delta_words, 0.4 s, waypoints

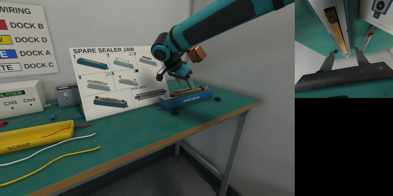R 186 187 633, 55 77 32, -50 0 87, 60. Camera 278, 0 37 93, 100 1 0

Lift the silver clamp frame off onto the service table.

R right 10 down 13 away 5 tipaway 0
